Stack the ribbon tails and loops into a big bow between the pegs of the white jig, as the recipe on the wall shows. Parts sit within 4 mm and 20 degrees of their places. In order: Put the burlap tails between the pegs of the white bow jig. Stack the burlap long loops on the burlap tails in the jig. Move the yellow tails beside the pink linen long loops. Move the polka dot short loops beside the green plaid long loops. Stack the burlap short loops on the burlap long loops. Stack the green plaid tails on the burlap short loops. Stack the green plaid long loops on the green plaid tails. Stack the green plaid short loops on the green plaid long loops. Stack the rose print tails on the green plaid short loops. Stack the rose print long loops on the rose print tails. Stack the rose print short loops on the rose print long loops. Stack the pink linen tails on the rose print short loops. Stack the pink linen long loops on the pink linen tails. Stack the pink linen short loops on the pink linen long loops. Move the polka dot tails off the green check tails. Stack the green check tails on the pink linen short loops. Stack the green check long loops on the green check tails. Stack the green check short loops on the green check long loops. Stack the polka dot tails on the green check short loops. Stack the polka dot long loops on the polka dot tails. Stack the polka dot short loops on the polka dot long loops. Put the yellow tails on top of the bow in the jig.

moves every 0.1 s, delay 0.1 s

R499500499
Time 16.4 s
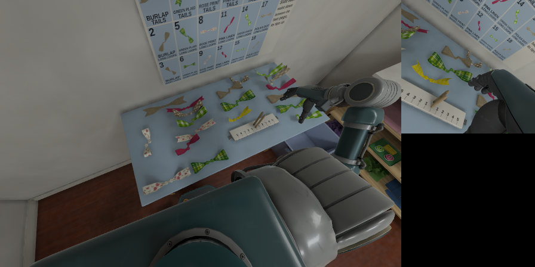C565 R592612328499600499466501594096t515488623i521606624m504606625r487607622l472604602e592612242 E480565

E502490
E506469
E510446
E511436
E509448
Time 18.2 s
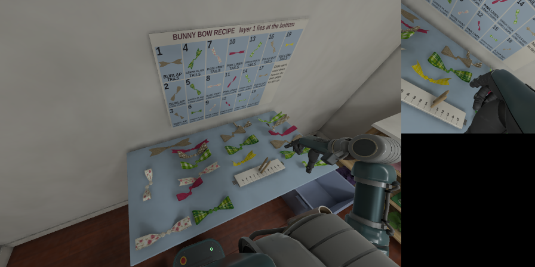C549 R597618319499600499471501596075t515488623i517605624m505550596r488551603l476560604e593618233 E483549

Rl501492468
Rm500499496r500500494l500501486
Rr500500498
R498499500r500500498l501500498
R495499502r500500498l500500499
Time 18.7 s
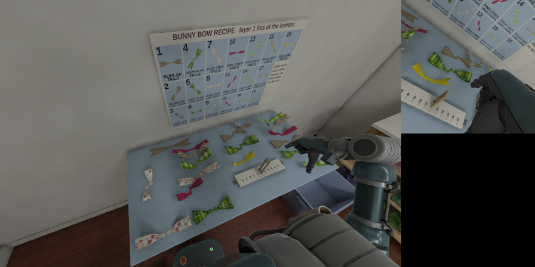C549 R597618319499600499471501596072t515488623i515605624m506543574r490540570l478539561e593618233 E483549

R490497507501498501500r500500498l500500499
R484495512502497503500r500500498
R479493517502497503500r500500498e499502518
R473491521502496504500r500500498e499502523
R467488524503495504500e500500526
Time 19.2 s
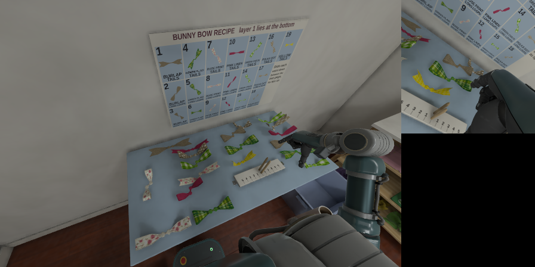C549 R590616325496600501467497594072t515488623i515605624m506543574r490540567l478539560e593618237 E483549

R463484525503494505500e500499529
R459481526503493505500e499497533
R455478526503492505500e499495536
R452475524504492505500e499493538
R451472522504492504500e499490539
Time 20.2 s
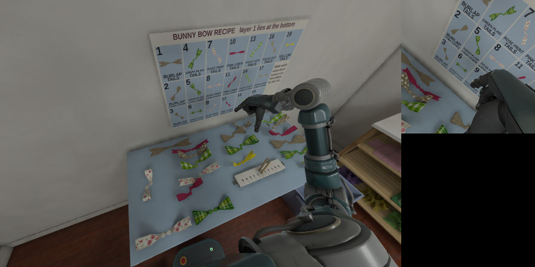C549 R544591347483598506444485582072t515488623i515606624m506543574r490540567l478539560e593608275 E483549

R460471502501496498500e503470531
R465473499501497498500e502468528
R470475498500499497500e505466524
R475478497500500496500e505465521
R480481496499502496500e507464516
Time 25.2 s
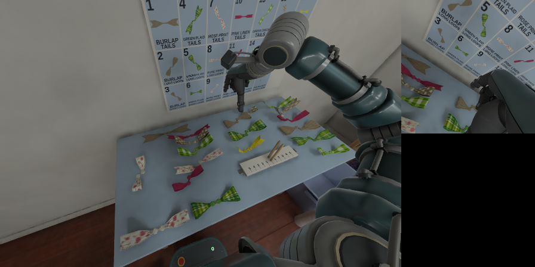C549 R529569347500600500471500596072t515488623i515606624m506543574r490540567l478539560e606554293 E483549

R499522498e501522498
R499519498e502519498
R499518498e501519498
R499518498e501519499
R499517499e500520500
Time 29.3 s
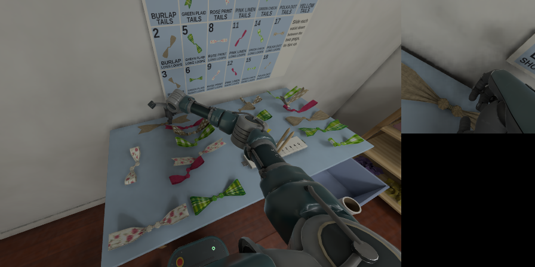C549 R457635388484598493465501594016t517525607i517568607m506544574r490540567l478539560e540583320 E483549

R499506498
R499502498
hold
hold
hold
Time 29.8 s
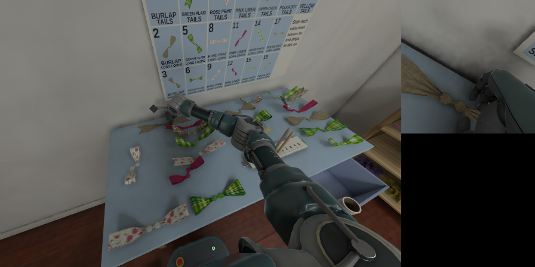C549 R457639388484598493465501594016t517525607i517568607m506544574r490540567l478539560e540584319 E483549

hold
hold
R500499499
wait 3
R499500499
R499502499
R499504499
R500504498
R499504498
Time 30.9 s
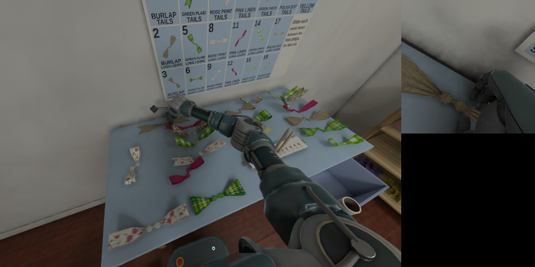C549 R457640388484598493465501594016t517525607i517568607m506544574r490540567l478539560e540585319 E483549

R499504499
R499504499
R500499498
R500499499
hold
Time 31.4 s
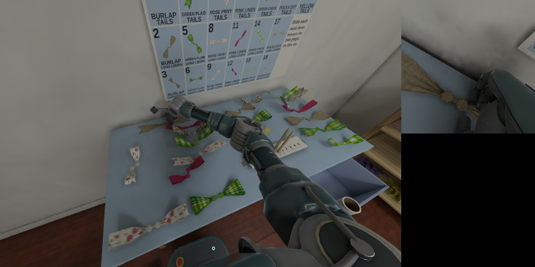C549 R457641388484598493465502594015t517525606i517568607m506544574r490540567l478539560e540585319 E483549

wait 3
Rt500503500i500497500
Rt500505500i500495500
hold
Ri500495500
Rt500502500i500495500
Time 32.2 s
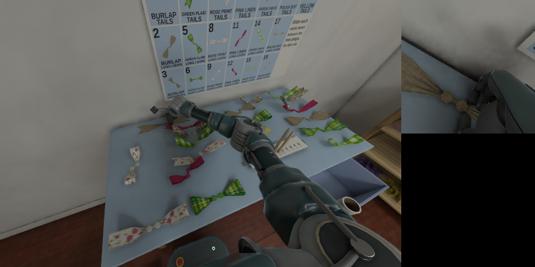C549 R457641388484598493465501594010t517529606i518564608m506543574r490540567l478539560e540585319 E483549

Ri500495500
Rt500503500i500495500
Rt500503500i500495500
Rt501504500i501495500
R499500498t500500499i500499499
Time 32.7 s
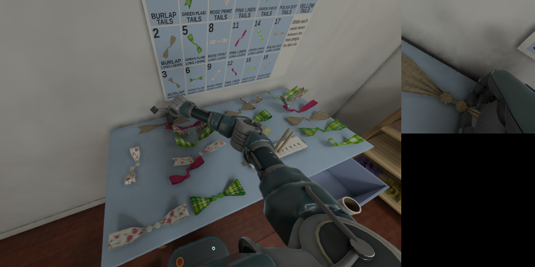C549 R457641388484598493465501594004t517532606i518558608m506543574r490540567l478539560e540585319 E483549

R499501498t501502498i501497497m500500499r500500498l501500498
Rt501504497i501496496m500500497r500500497
Rt500502499i500498499r500500497l501500497
Rt500501499i500497499m500500497r500500497
R500501499m500500497r500500497l500500497
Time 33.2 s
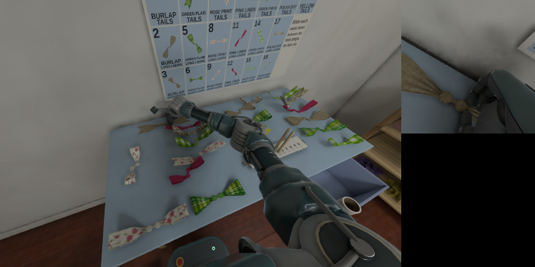C549 R457641388484598493465501594003t518533606i518558608m506544572r490540564l479539558e540585319 E483549

Rm500500497
Rm500500497r500501498l500501498
R500501499500501500500t500502499i501496498m500500497r500501498
Ri501495498r500501498l500501498
Rt500503498m500501497r500501498
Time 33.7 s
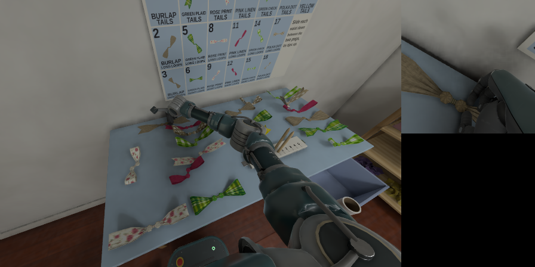C549 R457641388484598493466501594003t518533606i518558608m506544567r490540560l479540554e540585319 E483549

Rt500504498i501494497r500501498l500501498
R500498499m500501498r500501498
R500494499l500501498
R501489498m500500499r499501498
R506480496t500501498i501496498
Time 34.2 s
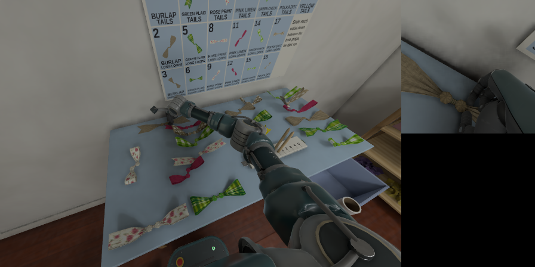C549 R457640388484598493466501594003t518533606i518558608m506545564r490542557l478541552e540585319 E483549

R513473494t500501499i501497499m500500501r500500501l501500501
R522466492m500500502r500500502l501499502
R528461490m500499503r500500502
R534456489l500499502e538482500
R538454487t500502499i500496498l500500501e540479498
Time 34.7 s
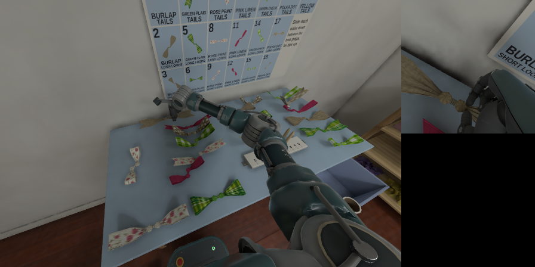C549 R466626385484598493466501594003t518533606i519558608m506544565r490542558l479541553e551581319 E483549

R543456485t500502498i500495497m500501499r500500499l500501500
R546460484500499500500t500503498m500501498l500501498
R551467483t500504498i501494497m500501498r500501498
R554472482t500504497m500500498
R557479481
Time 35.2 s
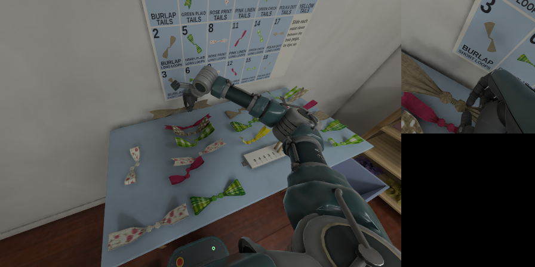C549 R489605378484598493466501594003t518533606i518558608m506545564r490542557l478541552e574572315 E483549

R558484481r500500499
R559488481i501493496e548486466
R559491480e545484463
R559493480500499499500e542485459
R559495480e539485455
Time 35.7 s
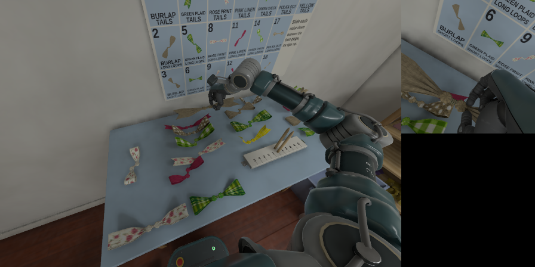C549 R519596368483598493466501594003t518533606i518558608m506545563r490543556l478541551e599565299 E483549

R559497480e535482453
R559498480e531478452
R560498481
R560499481
R559500480
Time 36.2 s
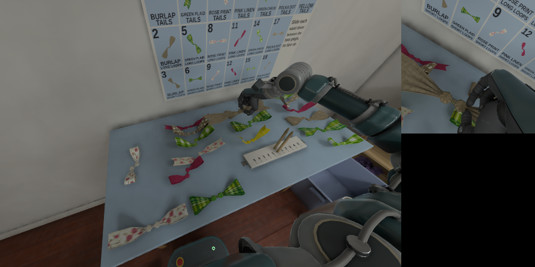C549 R550595359484598493465501594003t518533606i518558608m506545563r490543556l478541551e616555274 E483549

R559500480499500499500
R559499481e508482460
R557500481e505487465
R549499484e503491472
R538500487e501493481
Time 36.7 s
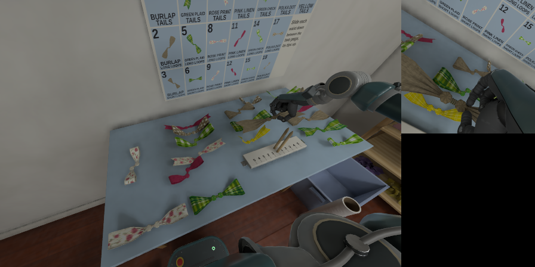C549 R582595349484598493466501594003t518533606i518558608m506545563r490543556l478541551e622544252 E483549

R526500491e501499487
R516500494e501501491
R507499497e500499498
Re500499499
R499499499
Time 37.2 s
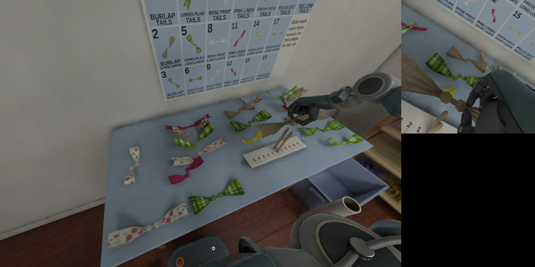C549 R595595344484598493466501594003t518533606i518558608m506545563r490543556l478541551e622542245 E483549

hold
hold
R501501496501500500500
R502502492
R503501489502499501500
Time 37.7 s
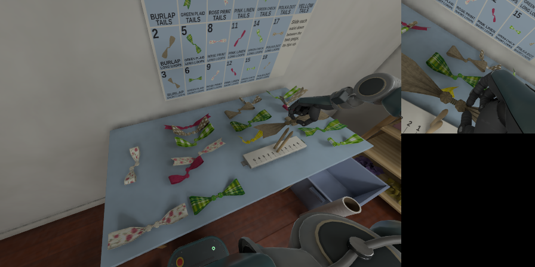C549 R596595343484598493466501594003t518533606i518558608m506545563r490543556l478541551e622541244 E483549

R503502488
R503503491
R501506495501500500500
R499511498
R499516499
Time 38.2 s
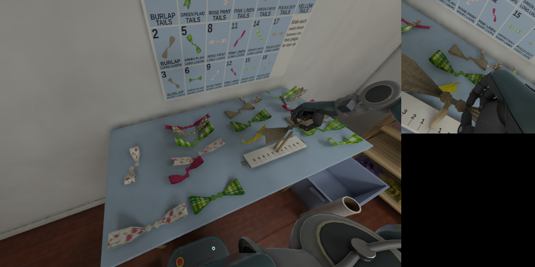C549 R597597340483598495465499594003t518533606i518558608m506545563r490543556l478541551e622540240 E483549

R499520499
R499525499
R499531499
R499537499t499503498
R499541499t499501499i501495497
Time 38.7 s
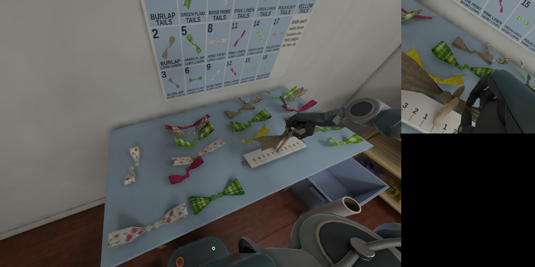C549 R597611339483598495465499594003t518533606i518558608m506545563r490543556l478541551e622541241 E483549

R499543499t499500499i501496497m500500501r500500501l501500501
R499539499t499501499m500500502r500500502
R499533499i501495497r500500501
R499524499t499503498m501500500
R499517499t499503498m500500499r500500499l500500499
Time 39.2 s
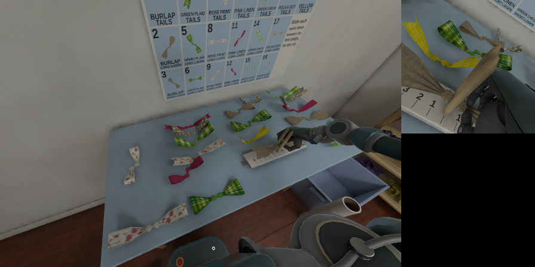C549 R597631339483598495465499594003t518533606i518558608m506545565r490543558l479541552e622545247 E483549

R499510499m500500498
R499506499r500501498
Rt499501499
Rt499500500i501496498m500500501r500500501l500500501
Rm500500502r500499502
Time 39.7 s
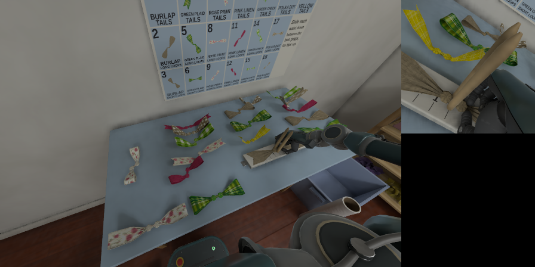C549 R597636339484599495465499594003t518533606i518558608m507545563r490543556l478541551e622547250 E483549

Rm500500503r500499502l501499502
Ri500497499m500500501
Rt500500499i500499500m500500499r500500499l500500499
Rt500499500i500501500m500500498
R499496499t500498500i500502500r500501499
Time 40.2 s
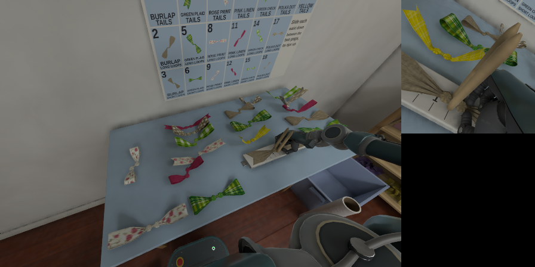C549 R597636339484599495465499594004t518533606i518558608m507545565r490542558l478541552e622547250 E483549

R499491499t500498500i500503499
R499483499t500496500i499505500m500500502r500500501l500500501
R499478499t500495501i499507500m500499505r500500503
R499474499t500496500i499506500m500500506r500498506l501498505
R499474499m500500506r500499504l500499504
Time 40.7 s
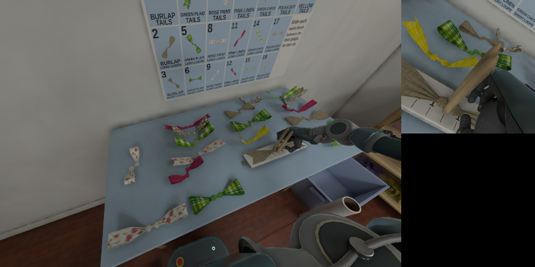C549 R597628339484599495465499594012t517527607i517565608m507544567r490543559l478541553e622545247 E483549

R499479499m500500505r499500503
R498486499m500499504r500500502l500500502
R499493499r500500502
Rl501500502
R499499500r500499501
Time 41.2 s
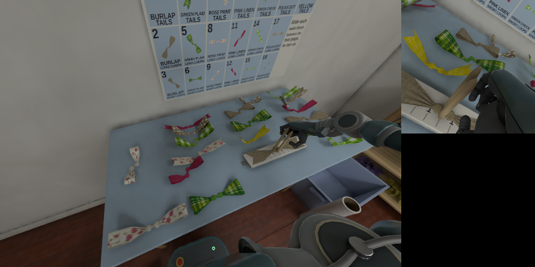C549 R597621339483599495465499594014t518526606i517568608m507543574r490541564l478539558e622543244 E483549

Rr500499501
Rl500500501
Rt500497506i500505507m499500506
Rt500487515i501517516m499503524
Rt499473517i504530516m498525543r500500501
Rt501468510i504530507m500558542
Rt499476502i505516501m499558525l501499500
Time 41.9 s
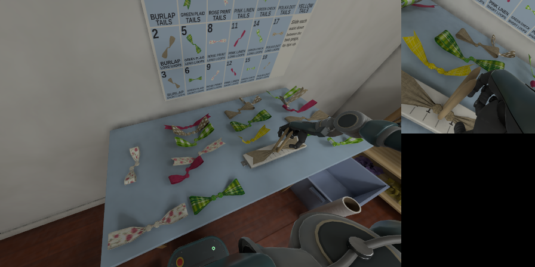C549 R597621339483599495465499594040t518512621i518587624m505547601r490540565l478540559e622543244 E483549

Rt498488499i504507499m502534506
Rt497495499i503503499m502514499
hold
Ri500501500
Rm500501500 B500498500
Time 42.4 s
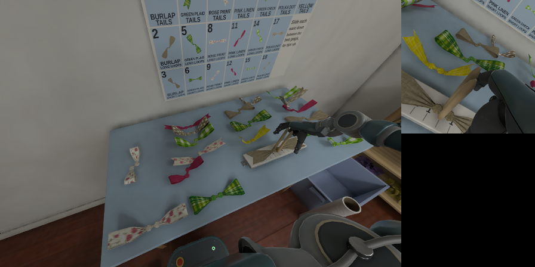C549 R597621339483598495465499594096t515488623i524605624m506605625r490540566l479539559e622543244 E483549

B500493500
B501487500
B501481500
B502476500
B502471500
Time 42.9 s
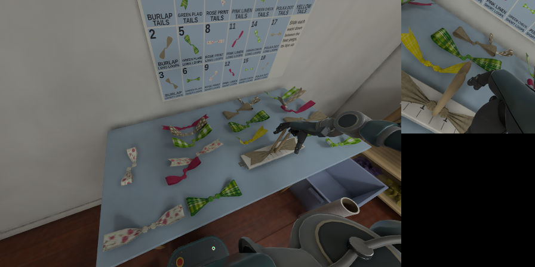C549 R598621339484599495465499594096t515488623i524606624m507607625r490540566l479539559e623543245 E483549

B502466500
B502462500
B502459500
B503457500
B503455500
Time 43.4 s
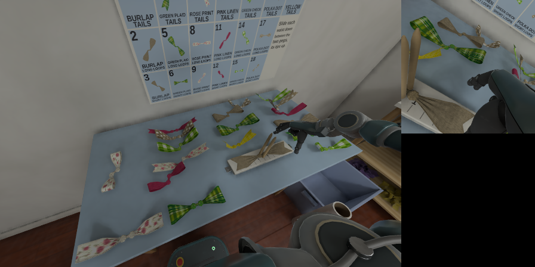C549 R598621339483599495465499594096t515488623i524606624m507607625r490540566l479539559e623543245 E483549

B503453500
B503452500
B503452500
B503453500
B503454500
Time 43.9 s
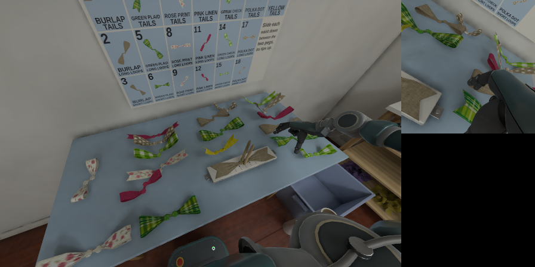C549 R597621339483598495465499594096t515488623i524606624m507607625r490540566l479539559e622543244 E483549

B503455500
B502457500
B502461501
B502465501
B502469500
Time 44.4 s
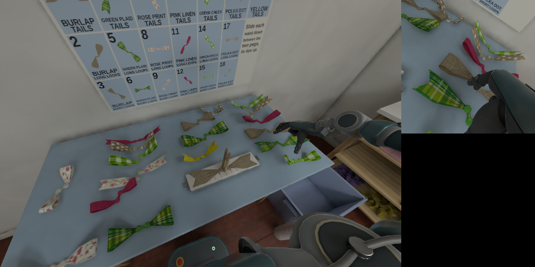C549 R597621339483598495465499594096t515488623i524606624m507607625r490540566l479539559e622543244 E483549

B502473499
B502478500
B501483500
B501489500
hold
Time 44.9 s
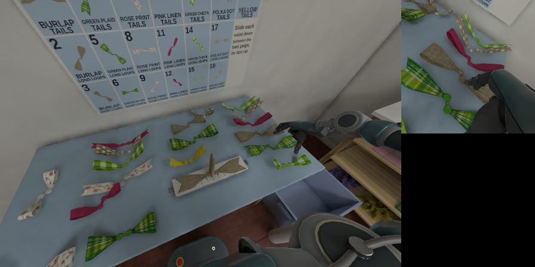C549 R597621339483598495465499594096t515488623i524606624m507607625r490540566l479539559e622543244 E483549

hold
hold
hold
hold
hold
